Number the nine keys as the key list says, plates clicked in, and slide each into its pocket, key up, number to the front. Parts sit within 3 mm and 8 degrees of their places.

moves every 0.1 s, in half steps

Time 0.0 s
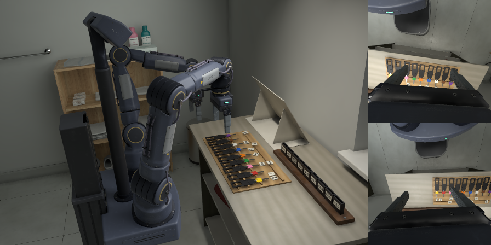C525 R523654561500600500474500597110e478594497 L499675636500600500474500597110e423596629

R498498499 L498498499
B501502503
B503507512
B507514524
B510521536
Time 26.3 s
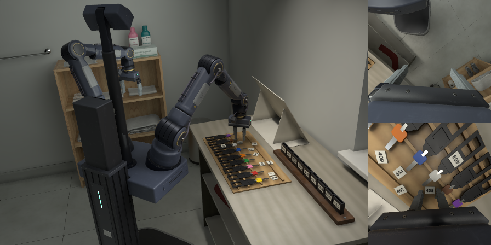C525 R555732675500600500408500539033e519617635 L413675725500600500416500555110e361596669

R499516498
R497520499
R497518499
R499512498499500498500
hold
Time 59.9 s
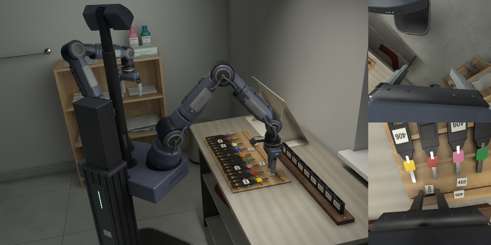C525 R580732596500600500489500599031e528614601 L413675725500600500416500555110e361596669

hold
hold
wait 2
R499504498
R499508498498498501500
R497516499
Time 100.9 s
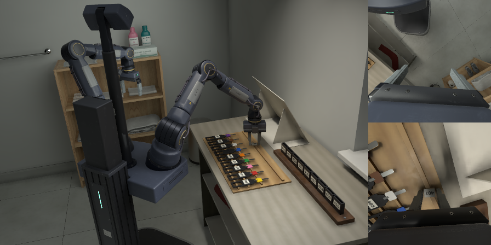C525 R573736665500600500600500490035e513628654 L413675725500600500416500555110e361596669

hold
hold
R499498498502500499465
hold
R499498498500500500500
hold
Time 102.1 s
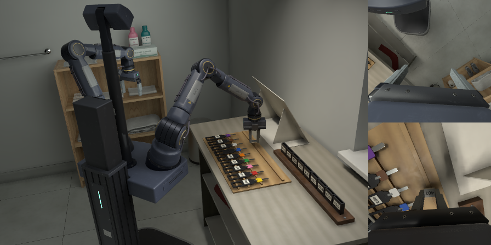C525 R572731665500600500600500492027e511626653 L413675725500600500416500555110e361596669

R486470494500480500500
R473484488500464500500
R458496482500444500500
R445498480500424500500
R435498474500410500500
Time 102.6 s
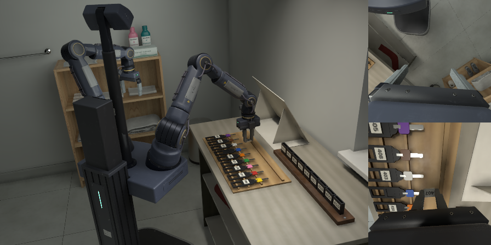C525 R563728661500600500592500539027e508617647 L413675725500600500416500555110e361596669

R430498472500404500500
R428498472500402500500
R428498472500400500500
R430500472500402500500
R433500473500404500500
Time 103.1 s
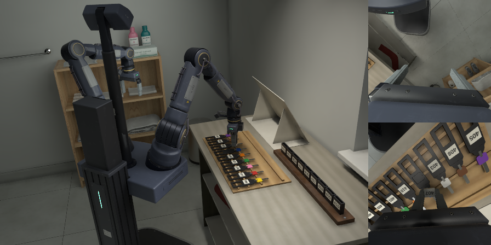C525 R544728654500600501526499597027e505606632 L413675725500600500416500555110e361596669

R440500477500416500500
R452500482498434501500
R469508487498456501500
R482518491500476500500
R492522494500490500500
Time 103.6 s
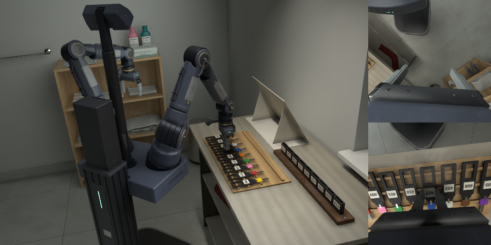C525 R535730651500600500482500598027e505603626 L413675725500600500416500555110e361596669

R495518497500496500500
R497510499
hold
hold
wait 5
R502500499
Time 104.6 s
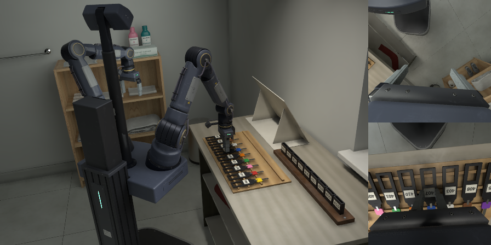C525 R534733651500600500480500598027e506605628 L413675725500600500416500555110e361596669

R506500500
R506502500
R502506499500502500500
R499508498
R499510498
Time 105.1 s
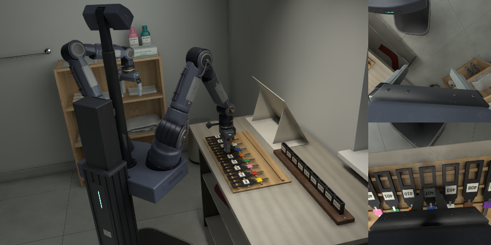C525 R536734651500600500481500598027e507606629 L413675725500600500416500555110e361596669

hold
hold
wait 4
R499508498
R499518498
R499526498
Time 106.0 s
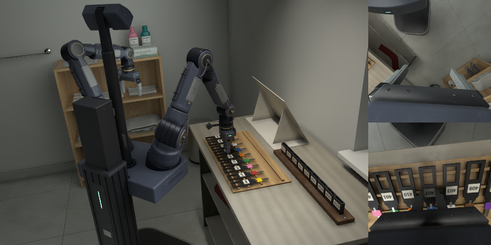C525 R536735651500600500481500598027e508606629 L412675725500600500416500555110e361596670

R499532498
hold
R499528498
R499516498
R499504498
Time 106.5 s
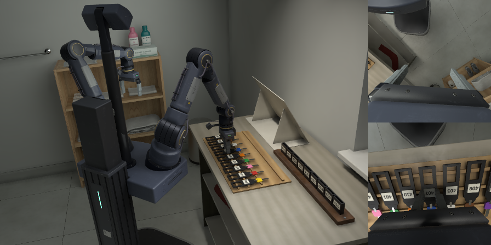C525 R536735651500600500481500598027e508606629 L412675725500600500416500555110e361596670

R499502498
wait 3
R499498498
hold
hold
R499500498
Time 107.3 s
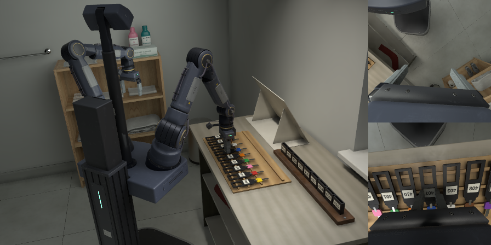C525 R536735651500600500481500598027e507606629 L413675725500600500416500555110e361596669

R499500498500500500510
R499500498500500500504
hold
hold
hold
R497496499
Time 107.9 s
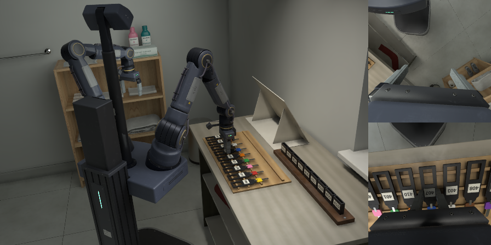C525 R536735651500600500481500598031e508606629 L413675725500600500416500555110e361596669

R497494499
R497490499
R497490499
R497492499
R499496498
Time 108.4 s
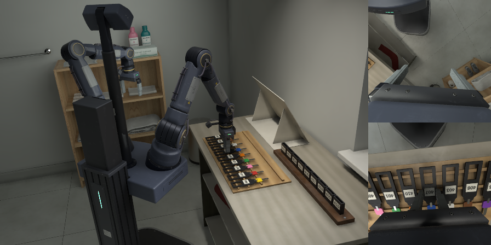C525 R535733651500600500481500598031e506605628 L413675725500600500416500555110e361596669

hold
hold
R499498498502500499481
hold
R499500498500500500500
hold
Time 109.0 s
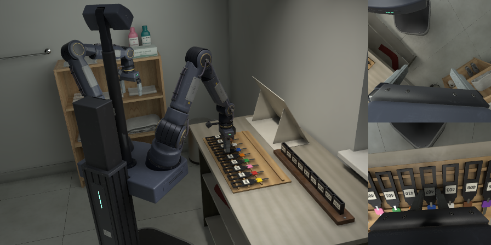C525 R535733651500600500481500598031e506605627 L413675725500600500416500555110e361596669

hold
hold
R497500499
R497504499
R499512498
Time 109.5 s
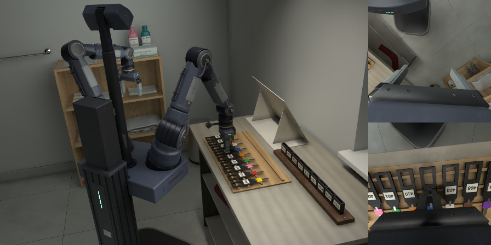C525 R535734651500600500481500598012e506605628 L413675725500600500416500555110e361596669

R499520498
R499526498
R499532498
R499534498
R499536498
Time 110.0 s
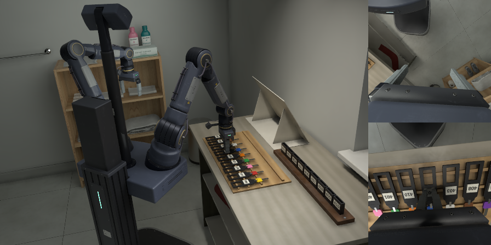C525 R535734651501600501481500598012e507606629 L412675725500600500416500555110e361596670

R499532498
R499524498
R499512498
R499498498
R499490498
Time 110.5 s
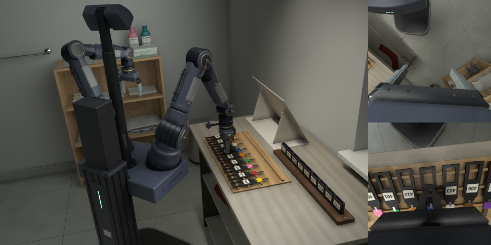C525 R535734651500600500481500598012e507606628 L413675725500600500416500555110e361597670

R499490498
hold
hold
hold
R500488500500500500534
R499478503501500502500
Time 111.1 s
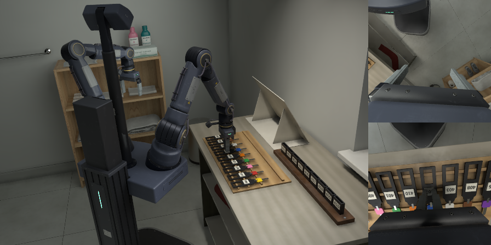C525 R535732651500600500481500598012e506604627 L413675725500600500416500555110e361596669

R496474520499500509500
R493480544497500516500
R490488575493498525500
R488496600493498536500
R485498616492498542500
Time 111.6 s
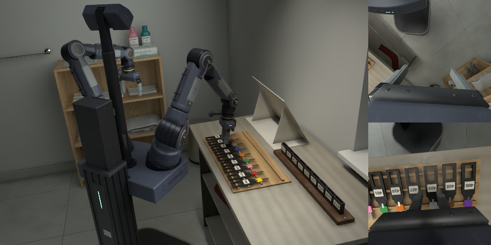C525 R534728663485599496480501598035e509609634 L413675725500600500416500555110e361596669

R483498617492500542500
R483498606493500538500
R487500586495500531500
R492508555498500520500
R496516528499500511500
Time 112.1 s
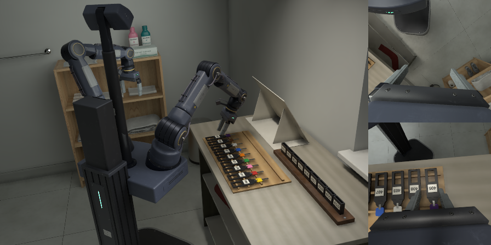C525 R530728690454588490479500598046e518628650 L413675725500600500416500555110e361596669

R499516509
R501512502
R500506500
R499502498
hold
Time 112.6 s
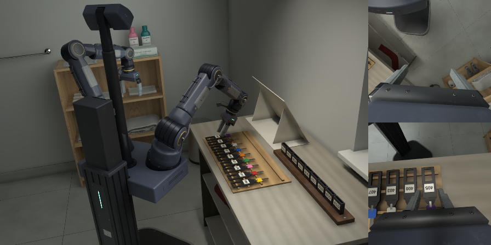C525 R530731693451587490479500598046e519631652 L413675725500600500416500555110e361596669

hold
hold
R499504498
R499508498
R499516498
R499520498500498500500
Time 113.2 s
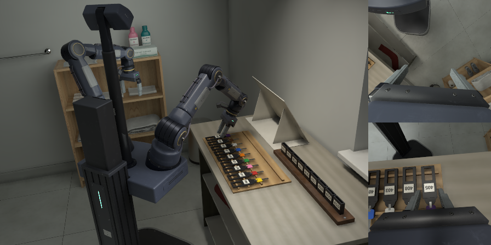C525 R530734693451587490479500598046e519632652 L413675725500600500416500555110e361596669

R499516498
R499510498
R499504498
R499502498
hold
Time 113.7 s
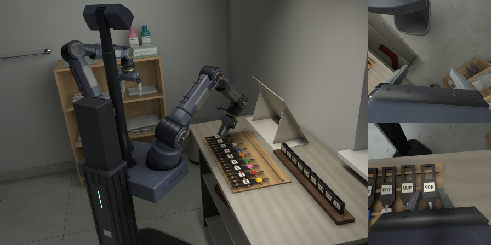C525 R530736692451587489478500598046e520634653 L413675725500600500416500555110e361596669

hold
R499498498500500500460
R499498498500500500460
R499498498500500500460
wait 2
R499498498500500500490
R499496498500500500490
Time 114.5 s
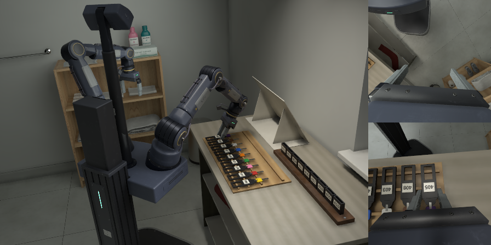C525 R530736692451587489478500598039e520634653 L413675725500600500416500555110e361596669

R500486500500500500490
R499474498
R505464490501500497500
R514460479502500493500
R532462456505500482500
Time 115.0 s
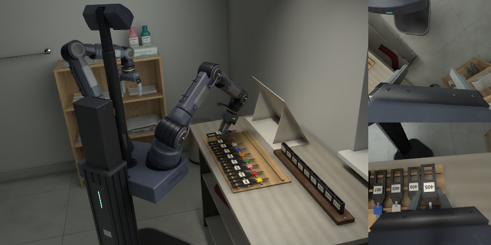C525 R533728690455589490479500598039e519629650 L413675725500600500416500555110e361596669

R548468434507500470500
R563468413509502462500
R571466402508500458500
R578464395508500453500
R577466398509500455500
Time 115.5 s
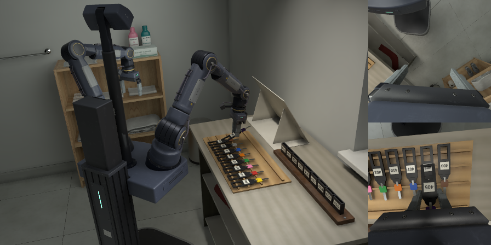C525 R551720666490599498479500598039e512610632 L413675725500600500416500555110e361596669

R577466398509500455500
R576466396508500453500
R575468399508500453500
R578468395508502453500
R577470398509502455500
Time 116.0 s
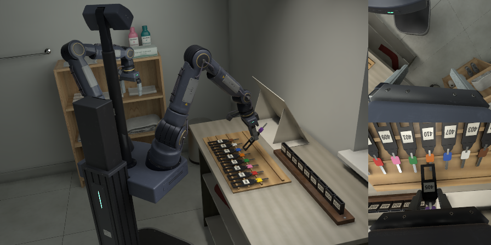C525 R569712641527596505479500598039e505600612 L413675725500600500416500555110e361596669

R578468395510500453500
R577470398509500455500
R576470396509502455500
R573472399509502455500
R570474402509500455500
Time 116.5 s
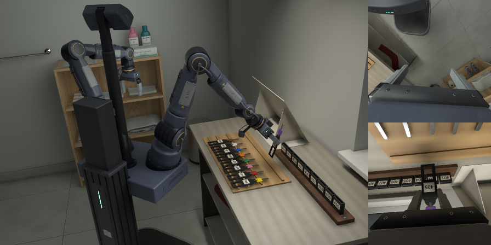C525 R591704612566574513480500598039e504598598 L413675725500600500416500555110e361596670

R568474405509500457500e533518479
R568476405509500457500e544524501
R559482427508500466500
R549486451505502475500
R543492476502502487500
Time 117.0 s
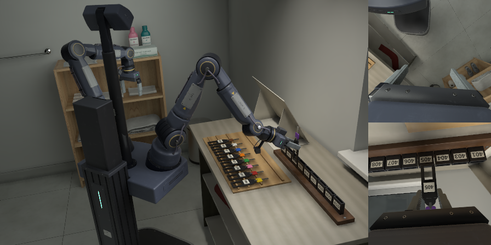C525 R607700593585550517480500598039e515604596 L413675725500600500416500555110e361597669

R540500494
R532502502
R520500504
R509498501
hold
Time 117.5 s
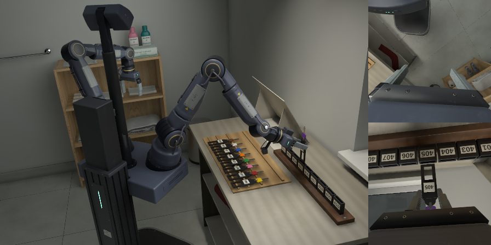C525 R613700593585549517481500598039e520608598 L413675725500600500416500555110e361597669

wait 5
R498498501
hold
hold
hold
hold
R496498501499498498500
R497502503
R499506503
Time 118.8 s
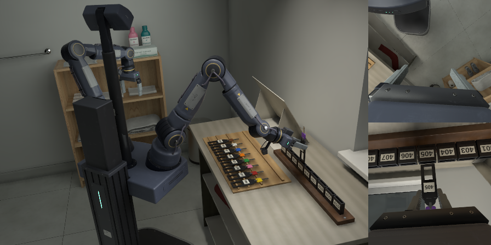C525 R613701594585549517480501598039e520608598 L413675725500600500416500555110e361597669

R498516501
R497524499
R497532499
R497536499
R497538499
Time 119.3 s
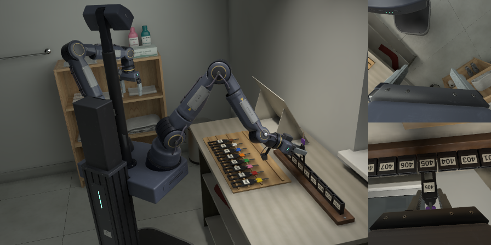C525 R613709594586549518480500598039e526612601 L413675725500600500416500555110e361597669

R497536499
R497526499
R497516499
R497506499
hold
hold
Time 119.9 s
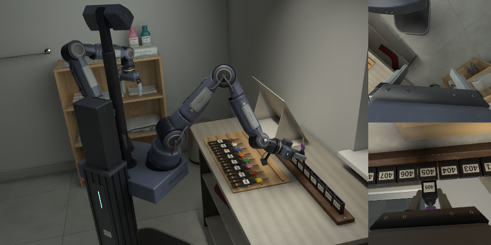C525 R613714594586548518480500598039e531617603 L413675725500600500416500555110e361597669

R497500499500500500510
R497500499500500500505
hold
hold
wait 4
R496496499
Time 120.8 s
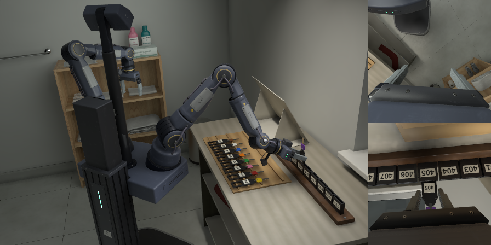C525 R613714594586549517480500598044e531617603 L413675725500600500416500555110e361597669

R482494497
R467492496501500502500
R447492504498500507500
R434494523497500516500
R425506555494500533500
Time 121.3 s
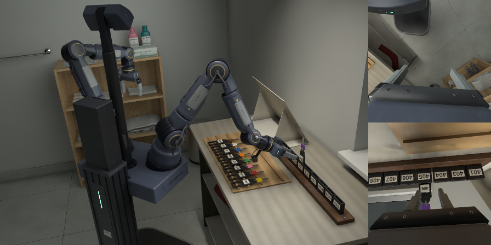C525 R601713597581556516480500598044e524611602 L413675725500600500416500555110e361597669

R421516582491500551500
R415522594488500562500
R412524593486500567500
R414524580485500570500e496496474
R414522567483500573500
